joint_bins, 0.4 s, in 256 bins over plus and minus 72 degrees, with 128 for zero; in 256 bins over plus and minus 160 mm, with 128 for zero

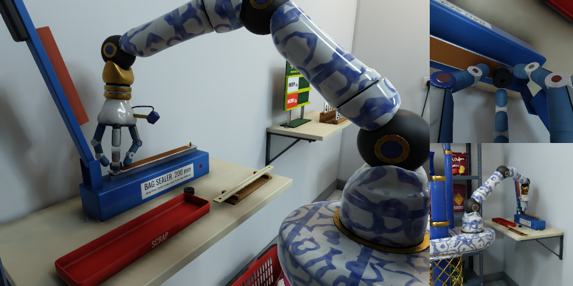R joints -6 41 23 72 -7 67 -61, 583 222 961, -1 16 -99, 6 99 16, 37, tips 0 -27 147, 23 13 146, -23 13 146. Torso joints 491. Base. Camera -2 558 1194, 61 -74 -29, -77 -64 -1

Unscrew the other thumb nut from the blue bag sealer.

119 126 112 129 140 126 197 68 128 128 128 128 128 128 128 128 128 128 128 128 128
